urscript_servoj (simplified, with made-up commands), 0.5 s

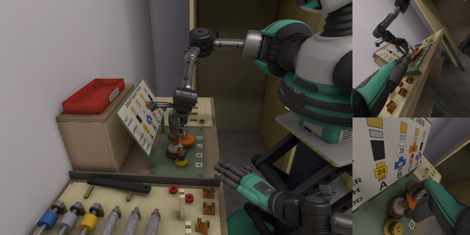R joints 103 35 -111 106 77 -107 161, 452 -189 101, 0 -1 -100, 0 -100 1, 39, tips 15 20 124, 23 73 125, 7 74 125, -10 40 66, -22 39 60. L joints -1 78 -32 131 124 -18 -79, 320 109 52, 16 -44 -88, -31 83 -47, 28, tips 55 -104 74, 26 -141 100, 5 -153 102, -18 -145 97, -40 -122 85. Torso joints 236. Base. Camera 575 507 547, -16 -87 -47, -98 20 -3
right: servoj([1.8034, 0.6100, -1.9413, 1.8508, 1.3426, -1.8629, 2.8028])
right: rq_move(152)
right: set_thumb([0.015, 0.020, 0.124])
right: set_index([0.023, 0.073, 0.125])
right: set_middle([0.007, 0.074, 0.125])
right: set_ring([-0.010, 0.040, 0.066])
right: set_little([-0.022, 0.039, 0.060])
left: servoj([-0.0248, 1.3682, -0.5520, 2.2891, 2.1721, -0.3128, -1.3804])
left: rq_move(179)
left: set_thumb([0.055, -0.104, 0.074])
left: set_index([0.026, -0.141, 0.100])
left: set_middle([0.005, -0.153, 0.102])
left: set_ring([-0.018, -0.145, 0.097])
left: set_little([-0.040, -0.122, 0.085])
set_torso([0.236])
set_base([0.000, 0.000, 0.0000])

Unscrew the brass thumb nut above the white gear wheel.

right: servoj([1.7536, 0.5858, -1.9577, 1.8099, 1.3040, -1.8269, 2.8079])
right: set_middle([0.007, 0.073, 0.125])
right: set_little([-0.021, 0.039, 0.059])
left: servoj([-0.0253, 1.3689, -0.5519, 2.2901, 2.1721, -0.3118, -1.3806])
left: rq_move(180)
left: set_thumb([0.056, -0.104, 0.074])
left: set_index([0.027, -0.143, 0.097])
set_base([0.000, 0.000, 0.0001])
